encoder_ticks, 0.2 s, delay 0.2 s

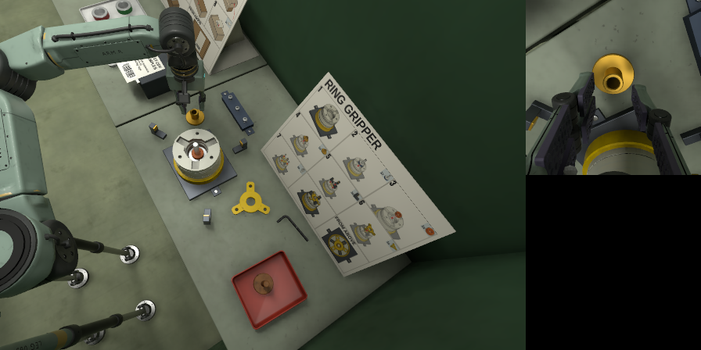R joints -88 102 80 102 -104 -98 -83, 622 283 71, 0 -1 -100, 92 -39 0, 37. Torso joints 613. Base. Camera 537 -190 760, 24 27 -93, 90 -42 11
1044,3206,2953,3211,862,938,1101,37,613,0,0,2048

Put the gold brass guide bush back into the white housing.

1043,3199,2958,3217,872,945,1099,37,614,0,0,2048
